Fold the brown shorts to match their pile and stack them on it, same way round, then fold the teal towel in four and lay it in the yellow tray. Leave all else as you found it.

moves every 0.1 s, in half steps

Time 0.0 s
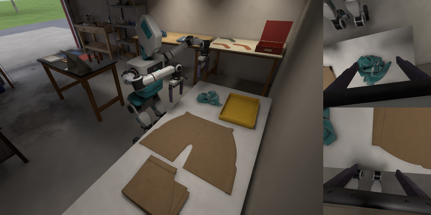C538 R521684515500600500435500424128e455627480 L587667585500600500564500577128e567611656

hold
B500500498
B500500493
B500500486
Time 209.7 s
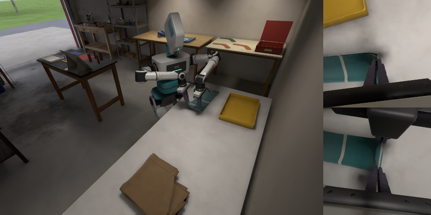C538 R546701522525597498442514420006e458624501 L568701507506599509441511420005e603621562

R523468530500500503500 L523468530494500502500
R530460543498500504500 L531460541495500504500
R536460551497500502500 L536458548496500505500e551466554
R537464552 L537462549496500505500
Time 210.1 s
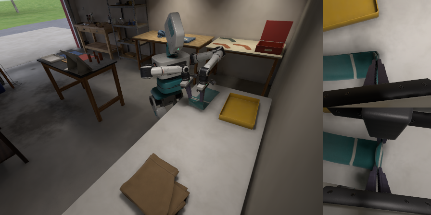C538 R554692531524597497441512420006e468618503 L575692515503600504441505419005e613615572

R537470552498500501500e558468524 L540468553497500502500
R539474555e562468529 L542474556497500502500
R541478557498500501500 L543478557
R543480557 L543480557498500501500
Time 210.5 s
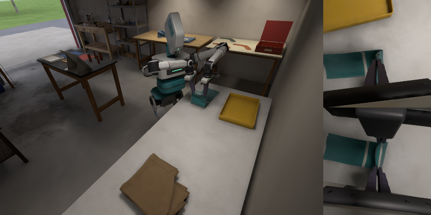C538 R563687543523597495441510420006e481611509 L584687528501600502441502419005e625611585

R542484559 L543484557498500501500
R541488557498500501500 L543488557
R539492551 L540490550498500501500
R533494543 L534494542
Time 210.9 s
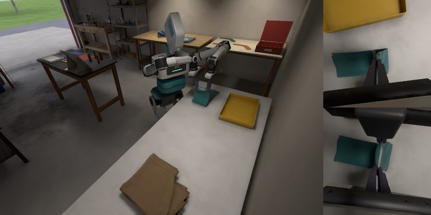C538 R572685555522597494441508420006e494609516 L593684539500600500441500419005e634612599

R521496532 L526498531
R514498522 L516500521
R507500510 L510500510
L504500502
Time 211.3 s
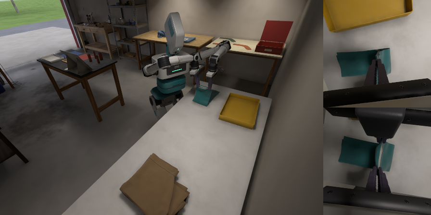C538 R575684558522597494441509420006e499608519 L596684543500600500441500419005e637613605

hold
hold
hold
hold
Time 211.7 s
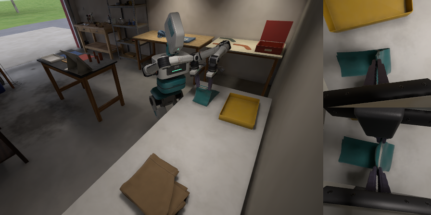C538 R575684558522597494441509420006e499608519 L596684543500600500441501419005e636613605

hold
L500500497498502501500 B500500502
R499500498 B500500504
L499500496 B500500505
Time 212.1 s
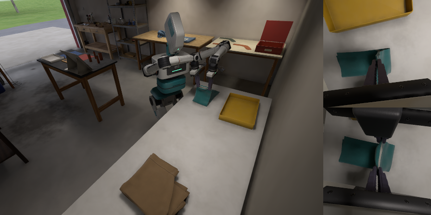C538 R575684558522597495442509419006e499608519 L596684543500600500441500419005e637613606

R496500498 L496500495 B500500506
R494500495501502502500 L495500494500502500500 B500500507
R494500495501504502500 L494498492 B500500509
R494500495e494492502 L493500490500504500500 B500500511
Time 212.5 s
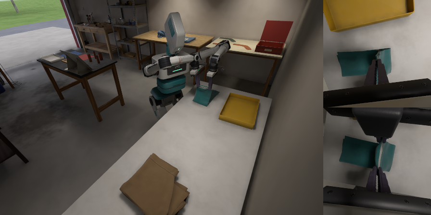C538 R575684559522597495442509419006e501608518 L597684544500600501442500418005e636613607

R492500493498504501500 L492500489499504498500 B500500512
R493500490 L492500486499504498500 B500500513
R492500489500504500500 L491500484500504500500 B500500514
R489500488500506500500 L488500484498506501500 B500500515
